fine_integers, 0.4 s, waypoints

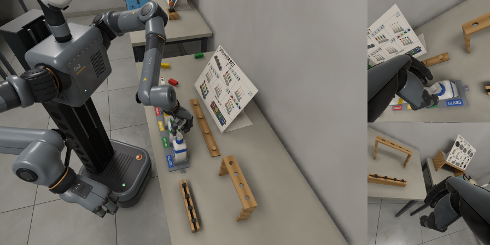R 470 -469 1085, 0 0 -100, 100 0 0, 28, tips 16 24 123, 26 69 124, 6 69 124, -13 40 66. L 558 -81 989, -15 -20 -97, -55 -80 25, 35, tips 17 -21 124, 26 -72 124, 6 -73 125, -13 -40 67. Base. Camera 763 -617 1720, -21 61 -76, 94 33 0
46979,-46915,108458,22256,22151,5,2817,1634,2444,12327,2554,6905,12426,560,6916,12408,-1311,4019,6640,55823,-8096,98856,27661,-8619,-1231,3524,1677,-2088,12373,2585,-7235,12444,560,-7289,12487,-1307,-3991,6693,0,0,0

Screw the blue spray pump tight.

47012,-46945,108423,22260,22156,4,2810,1645,2452,12329,2508,6915,12422,560,6910,12403,-1317,4018,6619,55844,-8178,96489,27799,-8382,-1280,1995,1679,-2902,12373,2557,-6546,12444,560,-6252,12492,-1322,-3990,6704,0,-2,-1
